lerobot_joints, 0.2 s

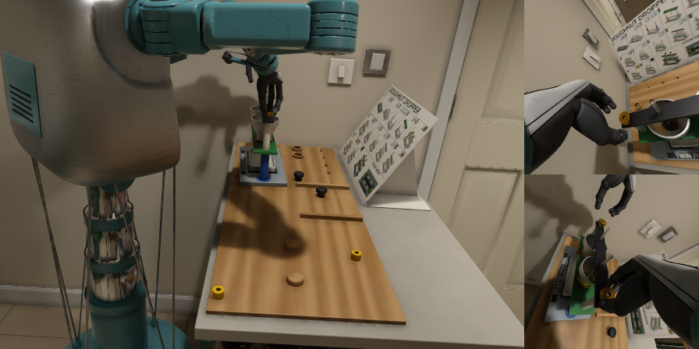R joints 103 62 -110 139 49 -65 74, 391 -194 231, 0 -1 -100, 97 25 0, 22, tips 15 27 124, 21 64 125, 4 63 126. L joints 62 3 -45 89 26 -93 33, 548 -7 272, 3 -2 -100, -95 32 -3, 46, tips 15 -16 124, 21 -77 125, 4 -78 125. Torso joints 420. Base. Camera -442 -932 532, 68 61 -41, 69 -72 7
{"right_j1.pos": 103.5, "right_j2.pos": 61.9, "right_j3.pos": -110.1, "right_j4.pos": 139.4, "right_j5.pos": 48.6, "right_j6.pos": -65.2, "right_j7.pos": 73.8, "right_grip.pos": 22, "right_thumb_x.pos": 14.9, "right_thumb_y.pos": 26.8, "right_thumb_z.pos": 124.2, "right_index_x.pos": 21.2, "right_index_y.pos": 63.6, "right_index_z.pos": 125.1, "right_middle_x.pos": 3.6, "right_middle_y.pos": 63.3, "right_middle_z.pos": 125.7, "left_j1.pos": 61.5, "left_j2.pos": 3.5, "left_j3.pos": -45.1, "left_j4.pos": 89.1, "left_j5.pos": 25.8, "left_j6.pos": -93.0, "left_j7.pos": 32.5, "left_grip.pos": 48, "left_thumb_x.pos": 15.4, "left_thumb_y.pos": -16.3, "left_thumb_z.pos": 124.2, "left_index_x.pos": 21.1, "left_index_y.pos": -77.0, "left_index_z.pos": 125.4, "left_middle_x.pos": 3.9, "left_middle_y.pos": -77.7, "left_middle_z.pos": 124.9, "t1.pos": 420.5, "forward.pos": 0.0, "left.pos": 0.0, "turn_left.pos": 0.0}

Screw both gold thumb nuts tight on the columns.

{"right_j1.pos": 103.5, "right_j2.pos": 61.9, "right_j3.pos": -110.1, "right_j4.pos": 139.4, "right_j5.pos": 48.7, "right_j6.pos": -65.1, "right_j7.pos": 73.7, "right_grip.pos": 6, "right_thumb_x.pos": 14.9, "right_thumb_y.pos": 41.1, "right_thumb_z.pos": 120.3, "right_index_x.pos": 20.6, "right_index_y.pos": 56.0, "right_index_z.pos": 122.9, "right_middle_x.pos": 4.1, "right_middle_y.pos": 57.2, "right_middle_z.pos": 123.6, "left_j1.pos": 64.3, "left_j2.pos": 1.1, "left_j3.pos": -47.8, "left_j4.pos": 82.2, "left_j5.pos": 25.1, "left_j6.pos": -91.6, "left_j7.pos": 35.8, "left_grip.pos": 48, "left_thumb_x.pos": 15.4, "left_thumb_y.pos": -16.8, "left_thumb_z.pos": 124.3, "left_index_x.pos": 21.1, "left_index_y.pos": -77.8, "left_index_z.pos": 125.6, "left_middle_x.pos": 3.9, "left_middle_y.pos": -78.3, "left_middle_z.pos": 125.0, "t1.pos": 420.2, "forward.pos": 0.0, "left.pos": -0.1, "turn_left.pos": 0.0}
